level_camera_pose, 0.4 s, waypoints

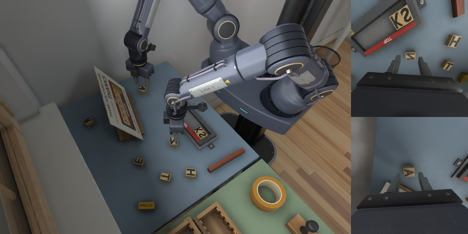R -142 792 758, 0 100 0, 86 0 -50, 48. L 10 773 489, 1 100 0, 1 0 -100, 48. Base. Camera 849, 1 81 59, 100 -1 0
R464698439500600500586500450048 L502693372501600500501500400048 B500500500

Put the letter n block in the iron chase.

R465698439500600500587500450048 L500698371500600500512500401048
